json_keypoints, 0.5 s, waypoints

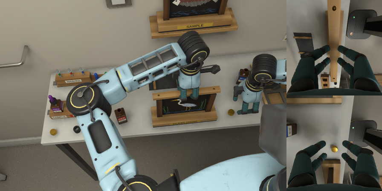R 415 -157 68, 0 0 -100, -100 2 0, 39, tips 19 -28 131, 19 28 131, -19 28 131, -19 -28 131. L 433 60 178, 0 0 -100, -100 1 0, 15, tips 18 15 130, 19 -17 131, -19 -17 131, -19 15 130. Base. Camera 11 199 894, 51 1 -86, -10 -99 -7
{"right": {"points": [414.8, -157.3, 187.6, 445.0, -157.3, 67.7, 385.6, -156.0, 67.5], "thumb": [18.7, -27.9, 130.9], "index": [18.6, 27.7, 131.3], "middle": [-18.6, 27.8, 131.1], "ring": [-18.6, -27.9, 131.2]}, "left": {"points": [432.8, 60.3, 298.0, 415.8, 60.2, 178.0, 450.9, 59.8, 178.1], "thumb": [18.2, 14.8, 130.1], "index": [18.6, -16.6, 131.0], "middle": [-18.6, -16.6, 130.9], "ring": [-18.6, 14.9, 130.5]}, "base": [0.0, 0.0, 0.000]}

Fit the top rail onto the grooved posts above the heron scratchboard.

{"right": {"points": [414.9, -157.4, 187.5, 445.1, -157.5, 67.6, 385.3, -156.1, 67.4], "thumb": [18.7, -28.5, 131.4], "index": [18.6, 28.5, 131.2], "middle": [-18.6, 28.6, 131.1], "ring": [-18.6, -27.7, 131.2]}, "left": {"points": [433.1, 60.1, 287.0, 423.4, 60.0, 166.9, 443.9, 59.8, 167.0], "thumb": [18.2, -6.2, 120.1], "index": [18.6, 20.4, 107.0], "middle": [-18.6, 19.5, 108.6], "ring": [-18.6, -18.8, 109.4]}, "base": [-0.1, -0.1, 0.000]}
